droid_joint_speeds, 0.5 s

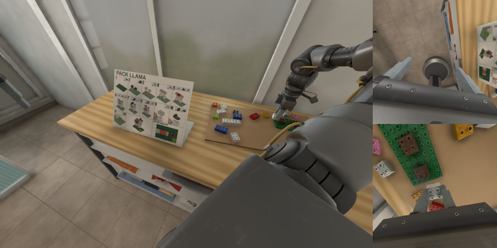R joints 22 119 -52 90 -62 27 54, 209 -752 69, 0 0 -100, -42 91 0, 31. L joints 135 -4 -146 51 -82 69 126, 609 170 302, 0 0 -100, 0 -100 0, 110. Torso joints 608. Base. Head -39 43. Camera 115 -52 489, 57 -46 -68, -63 -78 0

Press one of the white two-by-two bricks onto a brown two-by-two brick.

[-0.08, -0.01, -0.16, -0.26, 0.11, 0.14, -0.46, 1.00, 0.00, 0.01, 0.00, 0.00, 0.00, 0.00, 0.00, 0.00, 0.000, 0.000, 0.000, 0.000, 0.00, 0.00]
